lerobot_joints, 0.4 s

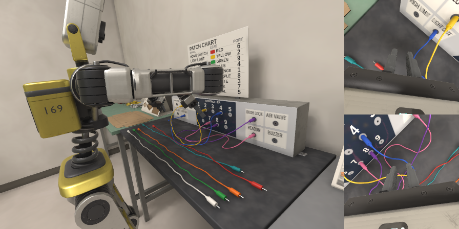R joints 85 20 -90 101 -126 102 -70, 494 -83 155, 47 -30 -83, -53 -85 0, 22. L joints 108 61 -125 117 -129 68 -85, 488 329 122, 51 27 -82, 46 -89 0, 22. Torso joints 465. Base. Camera -5 -661 371, 48 84 -26, 85 -52 -12
{"right_j1.pos": 85.4, "right_j2.pos": 19.6, "right_j3.pos": -90.3, "right_j4.pos": 101.3, "right_j5.pos": -125.8, "right_j6.pos": 102.3, "right_j7.pos": -69.6, "right_grip.pos": 20, "left_j1.pos": 107.7, "left_j2.pos": 61.3, "left_j3.pos": -124.9, "left_j4.pos": 116.6, "left_j5.pos": -129.1, "left_j6.pos": 67.5, "left_j7.pos": -85.0, "left_grip.pos": 20, "t1.pos": 464.9, "forward.pos": 0.0, "left.pos": 0.0, "turn_left.pos": 0.0}

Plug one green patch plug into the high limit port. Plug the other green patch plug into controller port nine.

{"right_j1.pos": 91.6, "right_j2.pos": 31.3, "right_j3.pos": -103.6, "right_j4.pos": 115.6, "right_j5.pos": -118.3, "right_j6.pos": 101.8, "right_j7.pos": -47.1, "right_grip.pos": 20, "left_j1.pos": 102.8, "left_j2.pos": 65.4, "left_j3.pos": -123.0, "left_j4.pos": 123.8, "left_j5.pos": -132.2, "left_j6.pos": 80.3, "left_j7.pos": -67.6, "left_grip.pos": 20, "t1.pos": 462.9, "forward.pos": 0.0, "left.pos": 0.0, "turn_left.pos": 0.0}
